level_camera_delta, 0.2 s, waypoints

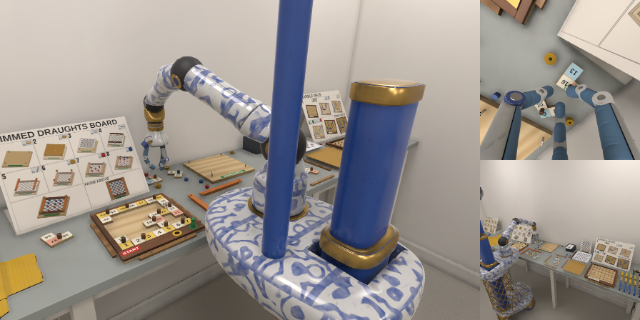R -309 470 1124, 1 100 0, -74 1 67, 24, tips 0 -21 146, 17 10 146, -17 10 146. Base. Camera 542, 1 36 93, 100 -3 0

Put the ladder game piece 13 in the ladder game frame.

R486510508501499500500t500500500i500500500m500500500 B500500500
